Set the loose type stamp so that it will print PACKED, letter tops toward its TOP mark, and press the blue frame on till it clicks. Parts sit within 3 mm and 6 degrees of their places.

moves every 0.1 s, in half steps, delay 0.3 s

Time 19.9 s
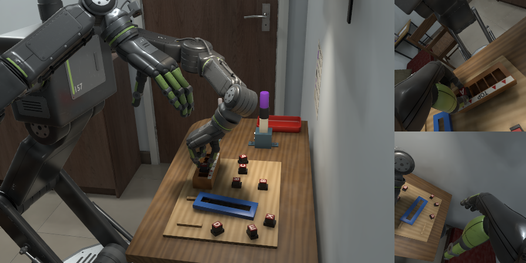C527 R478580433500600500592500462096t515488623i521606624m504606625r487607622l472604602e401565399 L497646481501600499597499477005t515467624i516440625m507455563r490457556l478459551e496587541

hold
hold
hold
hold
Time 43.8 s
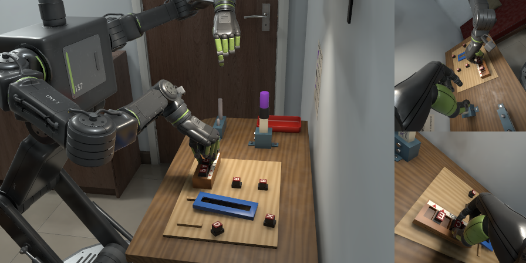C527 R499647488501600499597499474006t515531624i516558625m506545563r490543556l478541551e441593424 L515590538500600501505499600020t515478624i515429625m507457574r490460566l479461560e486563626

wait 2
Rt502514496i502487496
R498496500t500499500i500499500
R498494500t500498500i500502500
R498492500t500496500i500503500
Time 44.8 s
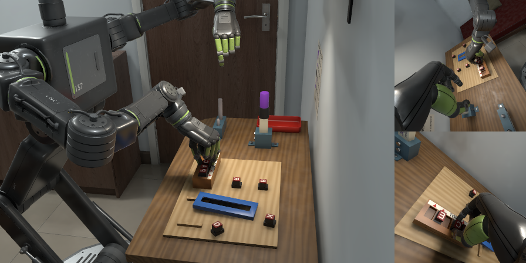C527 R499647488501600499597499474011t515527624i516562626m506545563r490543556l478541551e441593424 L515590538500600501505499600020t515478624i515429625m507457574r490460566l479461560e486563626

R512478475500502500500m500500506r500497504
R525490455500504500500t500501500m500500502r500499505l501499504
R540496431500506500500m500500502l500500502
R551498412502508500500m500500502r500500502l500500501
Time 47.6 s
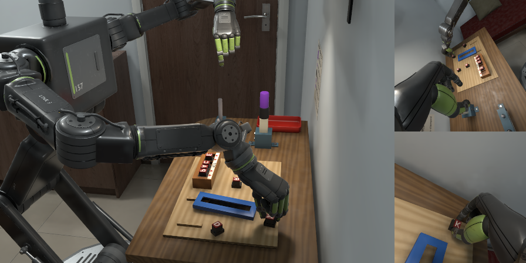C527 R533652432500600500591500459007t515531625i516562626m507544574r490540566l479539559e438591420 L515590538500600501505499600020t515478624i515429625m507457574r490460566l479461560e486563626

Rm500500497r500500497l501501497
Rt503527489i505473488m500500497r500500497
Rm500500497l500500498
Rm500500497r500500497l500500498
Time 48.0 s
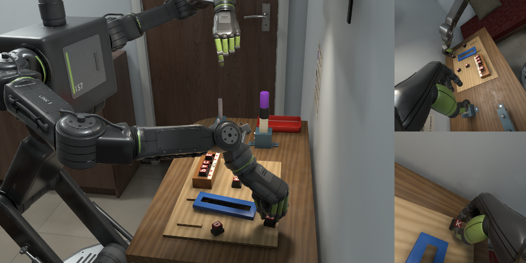C527 R533653432500600500591500459004t515533624i516561625m507544571r490540563l479539557e438591420 L515590538500600501505499600020t515478624i515429625m507457574r490460566l479461560e486563626

R496494501500504500500
R493484507500510500500m500500497r500501497l500501498
R487466520500526498500
R481448534500546498500t504527489m500500497l500501498
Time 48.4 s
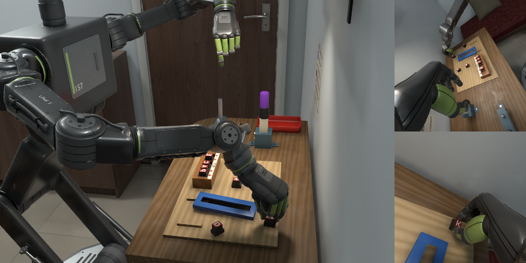C527 R533653432500600500591500458004t515533624i516561625m507544567r490540559l479540554e438591420 L515590538500600501505499600020t515478624i515429625m507457574r490460566l479461560e486563626

R473438547500564500500m500500497r499501499
R468440556500576500500
R467456560500582500500e553496564
R465474562500584502500m500501500r500501499e554496574
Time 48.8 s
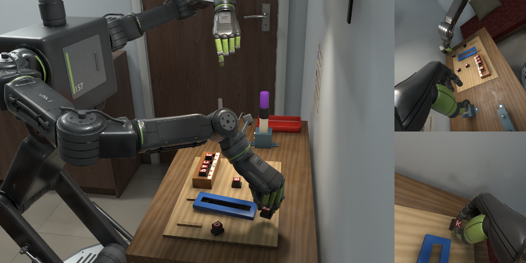C527 R530645437501600500578499437004t515533624i516561625m507544564r490541557l478541552e441587422 L515590538500600501505499600020t515478624i515429625m507457574r490460566l479461560e486563626

R463490561500586502500e555474581
R463496561500586502500e554458587
R465496560500586502500e547474592
R465494560500586502500e535498590
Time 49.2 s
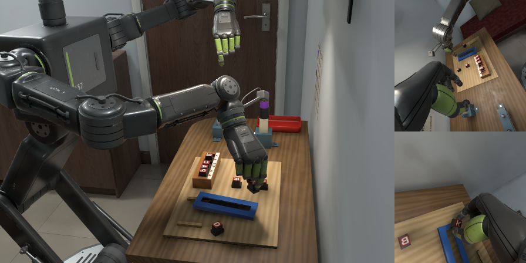C527 R524638450501600500528499404004t515533624i516561625m507545563r490542556l478541551e452584436 L515590538500600501505499600020t515478624i515429625m507457574r490460566l479461560e486563626

R463498559502586502500e528486585
R463500559502586502500e522466584
R463496557500584500500e519464580 Le500500500
R463494559500584500500e514474569
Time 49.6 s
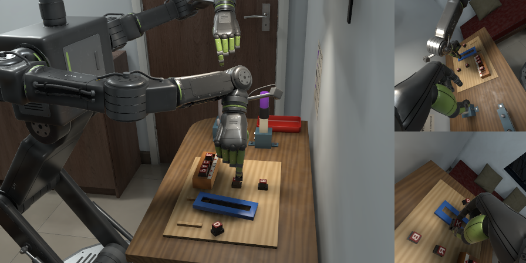C527 R516637463499600499466499406005t515533624i516561625m507545563r490542556l478541551e460580453 L515590538500600501505499600020t515478624i515429625m507457574r490460566l479461560e486563626

R463496557502586500500e506490553 Le500502500
R465496558502586500500e504500529
R463500557502584500500e499516496
R464500555502580500500e495528467
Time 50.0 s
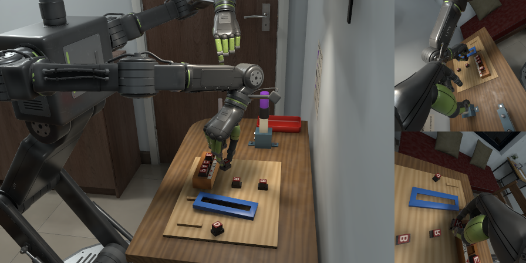C527 R509637476498600499417498444005t515533624i516561625m507545563r490542556l478541551e462574467 L515590538500600501505499600020t515478624i515429625m507457574r490460566l479461560e486562626

R469506546502570500500t505527488r500501499
R475510535502556500500
R482510524502536500500
R490506513502520500500
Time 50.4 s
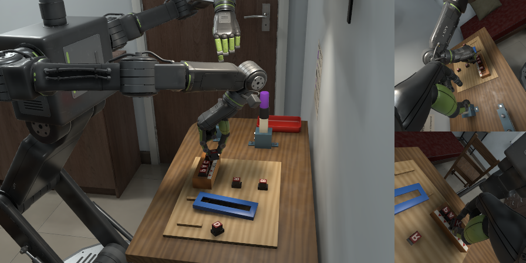C527 R502638489498600500400498501005t515533624i516561625m507545563r490542556l478541551e462578462 L515590538500600501505499600020t515478624i515429625m507457574r490460566l479461560e486563626

R495504503
R496504499
hold
R496500497
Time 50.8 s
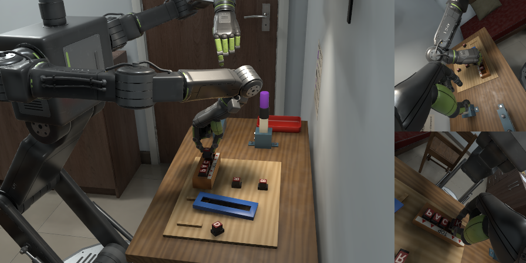C527 R500640493498600501403498525004t516533624i516561625m507545563r490543556l478541551e461580458 L515590538500600501505499600020t515478624i515429625m507457574r490460566l479461560e486563626

hold
hold
hold
R496500499
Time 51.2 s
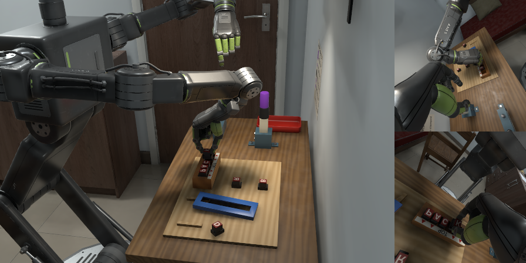C527 R500640493498600501403498525004t516533624i516561625m507545563r490543556l478541551e461580458 L515590538500600501505499600020t515478624i515429625m507457574r490460566l479461560e486563626

R496502497
R496506497
R496508497
R496508499
R498508500
R498508500
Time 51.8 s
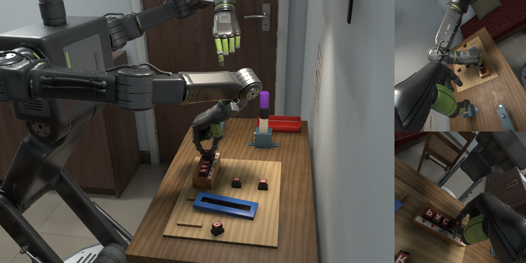C527 R500642493498600502403498525004t516533624i516561625m507545563r490543556l478541551e461581458 L515590538500600501505499600020t515478624i515429625m507457574r490460566l479461560e486563626

R496510499
R496510499
R496508497
R498508498
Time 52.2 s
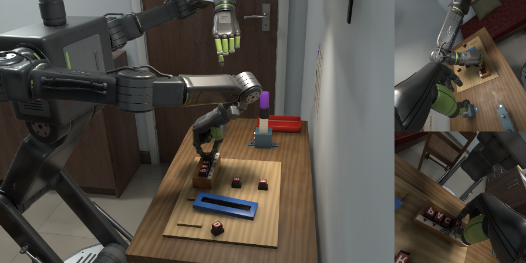C527 R500644493498600502403498525004t516533624i516561625m507545563r490543556l478541551e461582458 L515590538500600501505499600020t515478624i515429625m507457574r490460566l479461560e486563626

R498508500
R496506499
R496502499
hold
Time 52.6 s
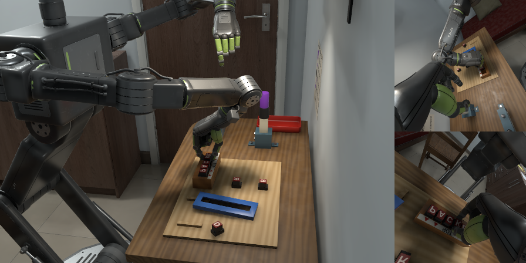C527 R500646493498600501403498525004t516534624i516561625m507545563r490543556l478541551e461583459 L515590538500600501505499600020t515478624i515429625m507457574r490460566l479461560e486563626

hold
R498498498t502514496i502486495
R498496498t500501500i500499500
R498494498t500498500i500502500
R498492498t500496500i500504500
